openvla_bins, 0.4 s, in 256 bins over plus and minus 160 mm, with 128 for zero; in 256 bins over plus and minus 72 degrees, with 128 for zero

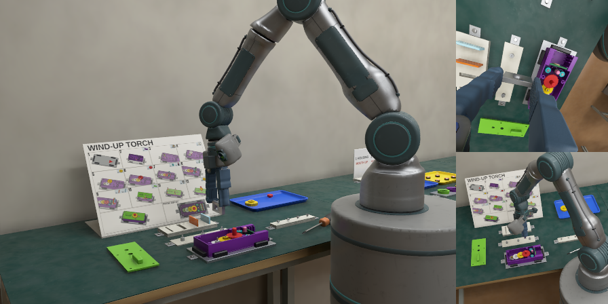R -14 142 1297, 8 100 3, 54 -1 -84, 52. Base. Camera 1245, -2 -99 -15

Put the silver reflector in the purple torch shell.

186 145 96 128 128 128 134 128 128 128
